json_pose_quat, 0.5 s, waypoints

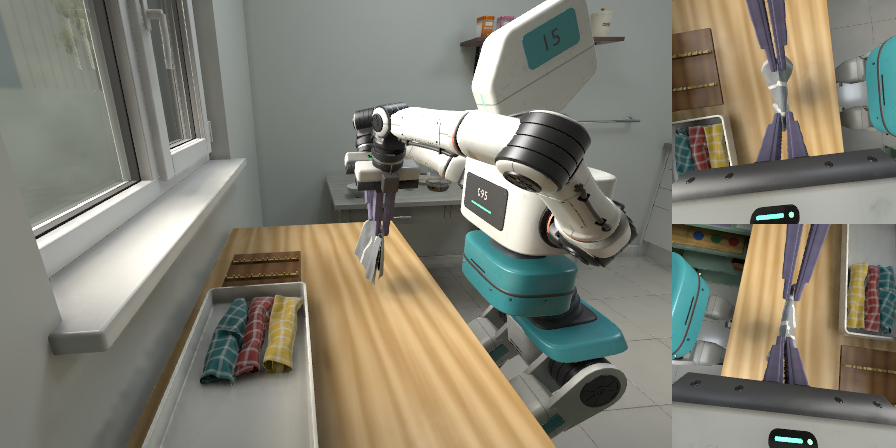R 401 -67 185, -1 47 -88, 100 1 0, 3. L 403 33 185, 0 -26 -97, -100 -2 1, 9. Base. Camera 568 803 485, -7 -94 -34, -100 8 -1
{"right": {"position": [0.401, -0.067, 0.185], "rotation": [0.173, -0.681, -0.691, -0.168], "gripper": 0.003}, "left": {"position": [0.403, 0.033, 0.185], "rotation": [0.094, 0.707, -0.695, 0.091], "gripper": 0.009}, "base": [0.000, 0.000, 0.000]}

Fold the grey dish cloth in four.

{"right": {"position": [0.399, -0.067, 0.187], "rotation": [0.171, -0.681, -0.691, -0.169], "gripper": 0.001}, "left": {"position": [0.401, 0.034, 0.186], "rotation": [0.091, 0.706, -0.696, 0.093], "gripper": 0.006}, "base": [-0.108, 0.000, 0.000]}
